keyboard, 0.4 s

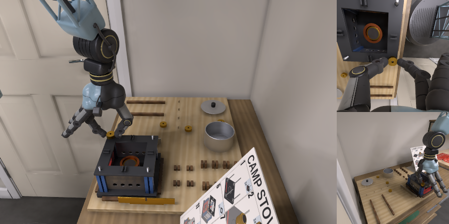R -189 496 598, -4 100 0, -100 -4 3, 22, tips 0 -25 175, 30 123 159, 0 21 178, -30 123 159. Base. Camera 634, -1 58 81, 100 2 0

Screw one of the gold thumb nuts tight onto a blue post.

> r1 e47 x16 thumb 0 4 -2 index 0 -10 8 middle 0 -5 -2 ring 0 -8 7
